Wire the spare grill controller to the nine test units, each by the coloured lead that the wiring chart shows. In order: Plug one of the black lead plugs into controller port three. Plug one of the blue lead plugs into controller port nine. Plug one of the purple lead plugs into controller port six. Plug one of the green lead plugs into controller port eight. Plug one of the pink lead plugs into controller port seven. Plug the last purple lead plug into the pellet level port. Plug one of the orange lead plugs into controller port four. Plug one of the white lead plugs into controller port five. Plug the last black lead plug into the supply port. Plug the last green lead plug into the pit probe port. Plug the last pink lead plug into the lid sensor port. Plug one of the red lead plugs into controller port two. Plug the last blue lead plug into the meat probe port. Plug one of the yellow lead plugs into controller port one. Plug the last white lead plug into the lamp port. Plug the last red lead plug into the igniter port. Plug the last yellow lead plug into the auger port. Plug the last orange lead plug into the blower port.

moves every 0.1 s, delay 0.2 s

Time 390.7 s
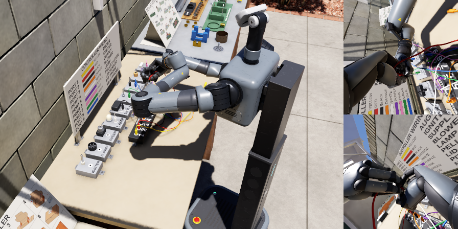C541 R479781634509498400403478492000t517534607i525556609m506545563r486543556e584784660 L484776637438578493508498400004t517463623i524442624m506443625r487460562e478736534

Lm500508496
Li499507498r500499498
Lt501485495r500499498
hold
Lr500499499
Lt501484494m500509496
Lr500499499
Li499507497
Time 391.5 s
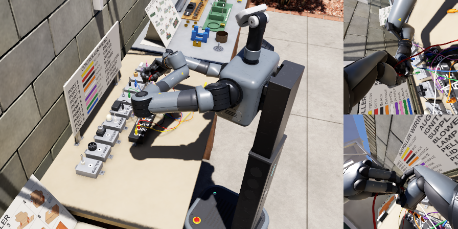C541 R479781634509498400403478492000t517534607i525556609m506545563r486543556e584784660 L484776637438578493508498400004t517463623i524442625m506443625r487458557e478736534

Lt501483494
Li499508497
Lm500510495
hold
Rt502505498i499495497
Rt501500500i500499500
Rt500499500i500501500
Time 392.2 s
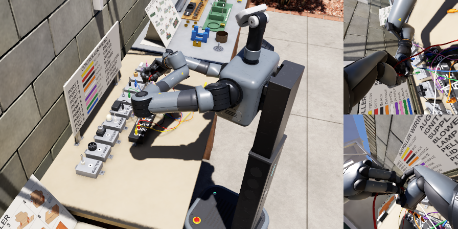C541 R479781634509498400403478492000t517534607i525556609m506545563r486543556e584784660 L484776637438578493509498400003t517463623i524442624m506443625r486457556e478736534

Rt500499500i500502500
Rt500498500i500502500
Rt500497500i500503500
Rt501494500i501508500m500499504r500499504
